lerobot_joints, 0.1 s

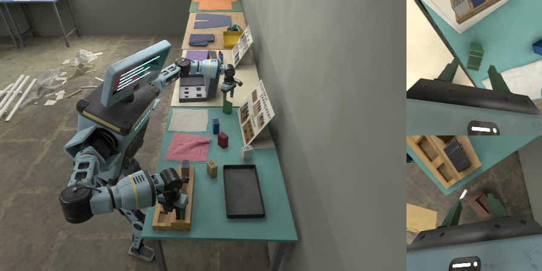R joints 143 64 -121 114 102 -83 -41, 436 -345 1006, -2 1 -100, 100 -8 -2, 60. L joints 122 77 -111 60 98 -80 -44, 434 693 926, 1 0 -100, -43 -90 0, 68. Torso joints 441. Base. Camera 754 -939 1975, -23 73 -64, 96 28 -2
{"right_j1.pos": 143.2, "right_j2.pos": 64.4, "right_j3.pos": -120.7, "right_j4.pos": 113.5, "right_j5.pos": 101.9, "right_j6.pos": -83.3, "right_j7.pos": -40.9, "right_grip.pos": 55, "left_j1.pos": 121.7, "left_j2.pos": 77.3, "left_j3.pos": -111.3, "left_j4.pos": 60.1, "left_j5.pos": 98.3, "left_j6.pos": -80.1, "left_j7.pos": -43.7, "left_grip.pos": 61, "t1.pos": 441.2, "forward.pos": 0.0, "left.pos": 0.0, "turn_left.pos": 0.0}

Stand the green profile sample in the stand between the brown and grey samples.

{"right_j1.pos": 143.2, "right_j2.pos": 64.4, "right_j3.pos": -120.7, "right_j4.pos": 113.5, "right_j5.pos": 101.9, "right_j6.pos": -83.3, "right_j7.pos": -40.9, "right_grip.pos": 55, "left_j1.pos": 119.1, "left_j2.pos": 76.6, "left_j3.pos": -111.5, "left_j4.pos": 59.5, "left_j5.pos": 99.1, "left_j6.pos": -77.9, "left_j7.pos": -43.7, "left_grip.pos": 53, "t1.pos": 441.2, "forward.pos": 0.1, "left.pos": 0.0, "turn_left.pos": 0.0}
